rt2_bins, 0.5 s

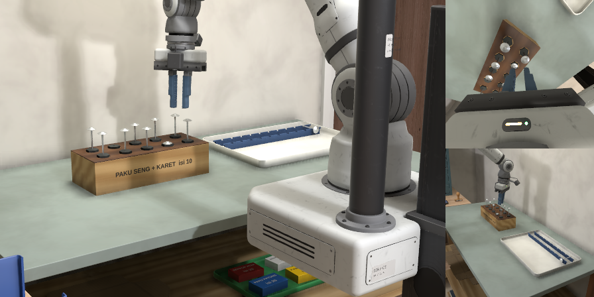R 594 57 167, -8 10 -99, -79 -62 1, 18. Base. Camera -813 948 506, 78 -56 -26, -58 -81 0

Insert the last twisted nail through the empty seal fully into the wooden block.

0 138 72 129 144 139 59 213 128 128 128
